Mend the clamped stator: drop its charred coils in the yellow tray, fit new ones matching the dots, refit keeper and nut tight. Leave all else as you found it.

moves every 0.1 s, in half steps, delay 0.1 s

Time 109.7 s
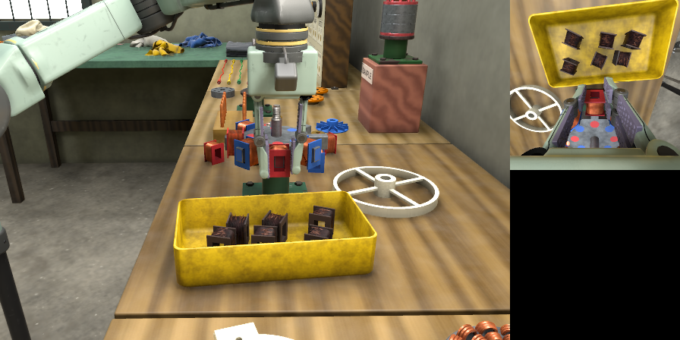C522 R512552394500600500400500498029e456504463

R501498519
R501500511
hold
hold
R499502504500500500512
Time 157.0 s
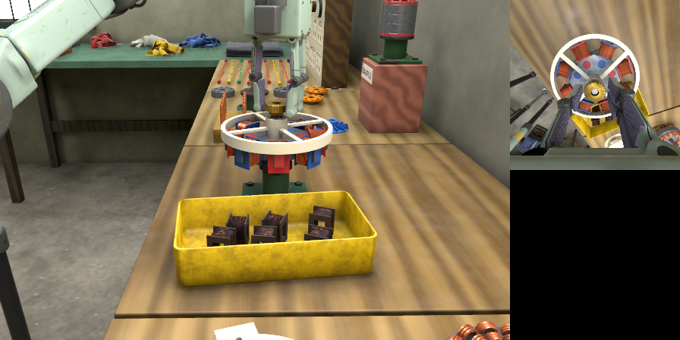C522 R511538417500600500595500470043e440495470

R500500500500392500500
R500500500500410500500
R500500500500440500500e491480494
R500500500500468500500
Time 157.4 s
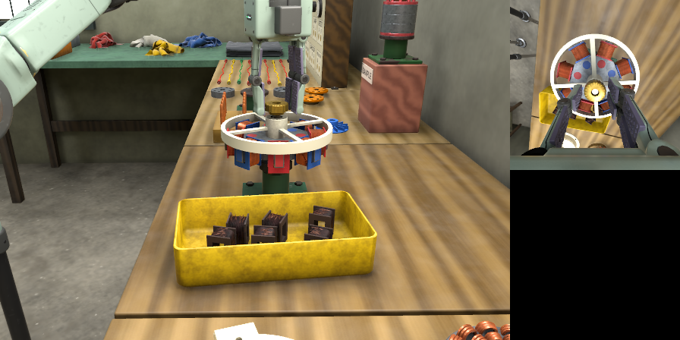C522 R511538417500600500592500539043e439492469

hold
hold
R500500500500502500482
hold
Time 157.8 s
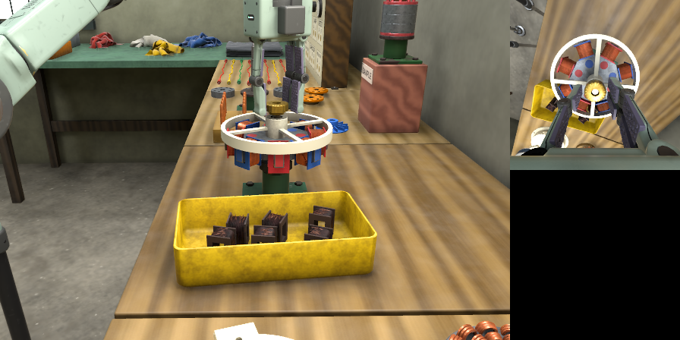C522 R511538417500600500588500547043e438491468

R500500500500500500500
hold
hold
hold
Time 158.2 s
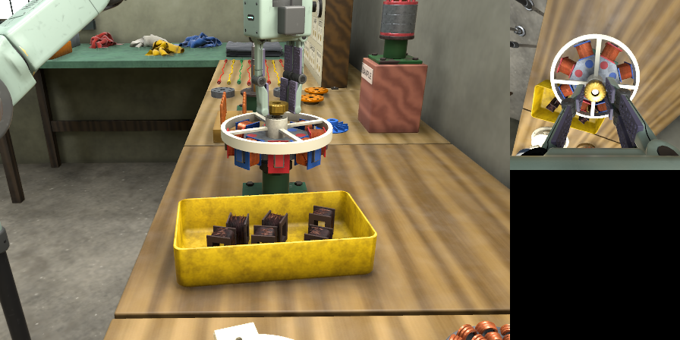C522 R511538417500600500588500547034e438491468

R500500500500508500500
R500500500500546500500
R500500500500588500500
R500500500500610500500
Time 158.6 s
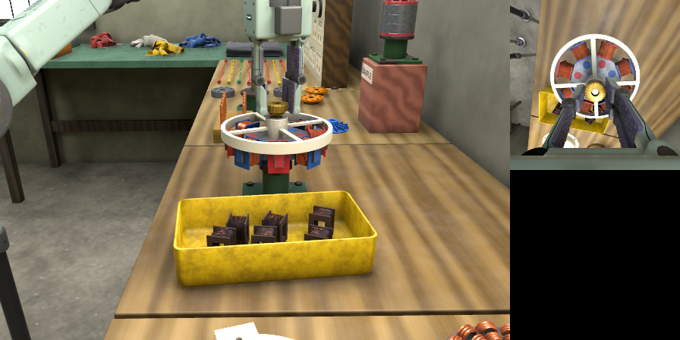C522 R511538417500600500597500526034e439492469

R500500500500612500500
R500500500500614500500e525546509
R500500500500612500500
R500500500500612500500e508512500
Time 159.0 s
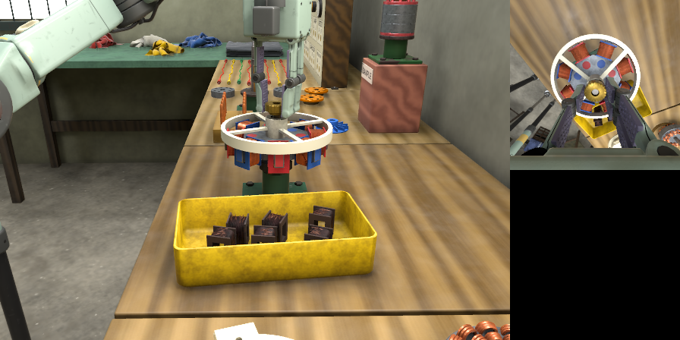C522 R511538417500600500585500447034e443501471

R502500499500614500500e501498498
R501500498500612500500e499494498
R501500498500614500500e502502499
R501500498500612500500e501498498
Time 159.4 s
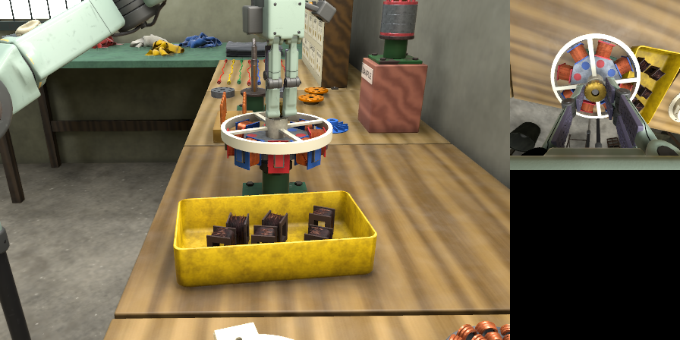C522 R511538417500600500518500402034e444503472

R501500498500612500500e502500499
R501500498500616500500e501496498
R501500498500616500500e502500499
R501500498500616500500e501496498
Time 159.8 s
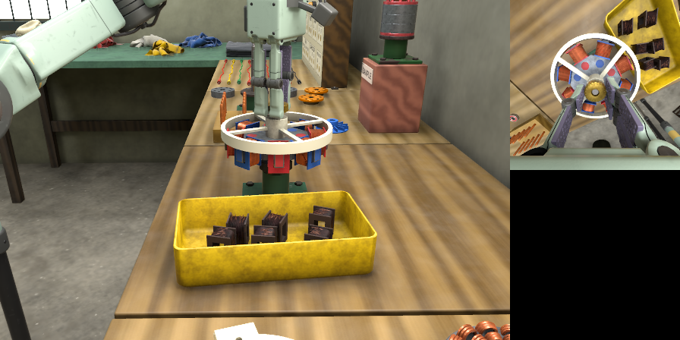C522 R511538417500600500440500420034e444504472

R501500498500616500500
R501500498500614500500e502500499
R499500498500612500500e502500499
R499500498500612500500e496492499
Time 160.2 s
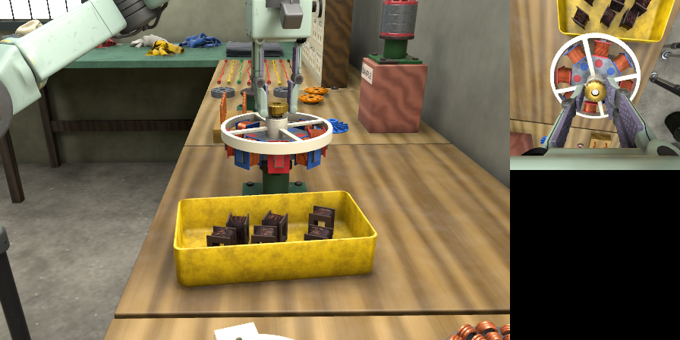C522 R511538417500600500400500491034e445504472

R499498498500614500500e502500499
R499498498500612500500e498494499
R499498498500614500500e502502501
R499498498500616500500e498496499
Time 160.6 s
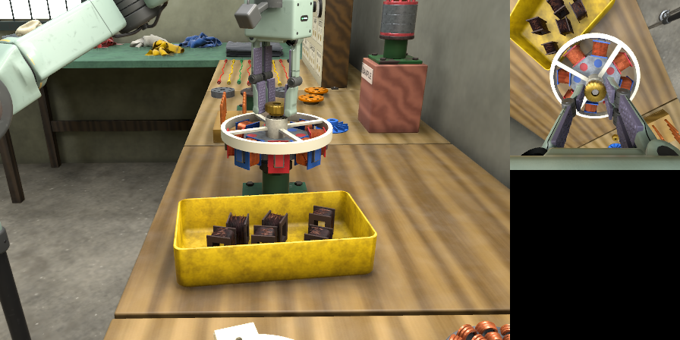C522 R511538417500600500426500567034e445504472

R499498498500614500500e502502499
R498498499500614500500e499494498
R498498499500612500500e502504501
R498498499500586500500
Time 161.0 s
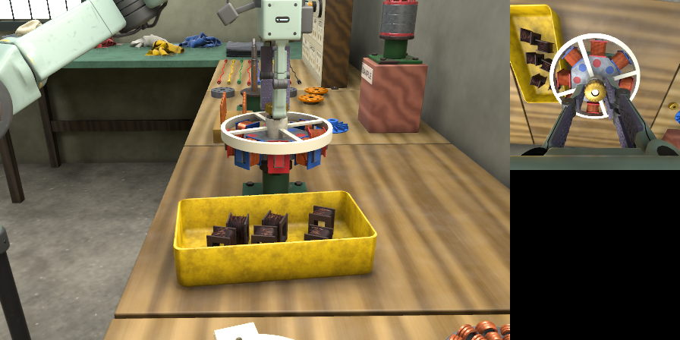C522 R511538417500600500500500600034e445504472

R498498499500560500510
R498498499500532500509
R500500500
hold
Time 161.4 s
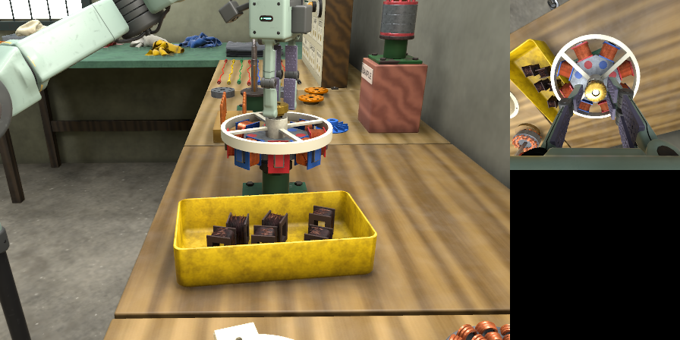C522 R511538417500600500537500593043e446507472

hold
hold
R500500500500454500500
R500500500500408500500e483462495
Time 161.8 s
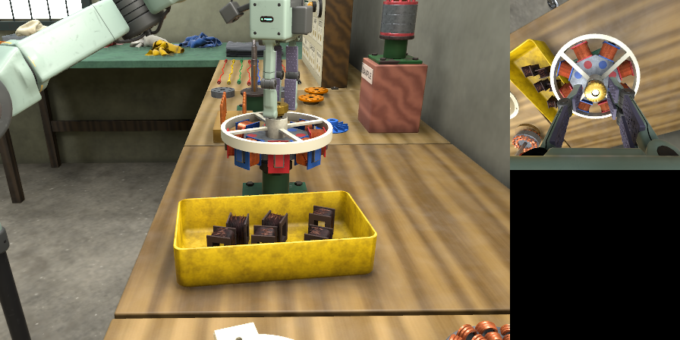C522 R511538417500600500535500594043e446507472

R500498500500388500500
R500498500500388500500
R500500500500386500500
R500500500500386500500e485474494
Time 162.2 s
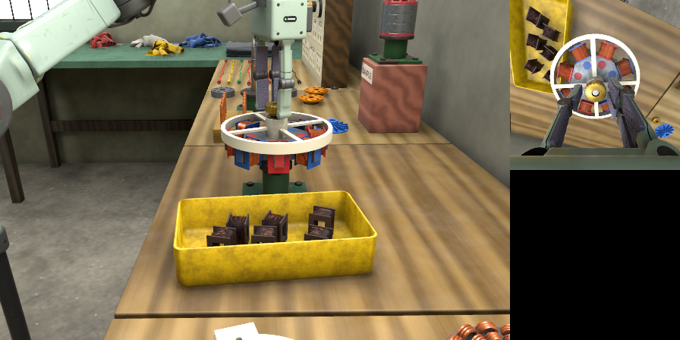C522 R511538417500600500456500590043e442499471

R500500500500386500500e491484495
R500500500500386500500e499502502
R500500500500388500500e496496501
R500500500501388498500e499502502
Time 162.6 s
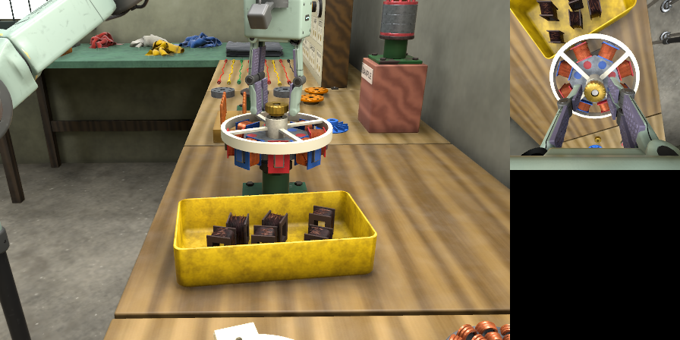C522 R511538417500600500404500528043e441495470

R500498500501384498500e498500499
R500500500498384499500e502504501
R500500500500386500500e498496499
R500500500500388500500e500498500
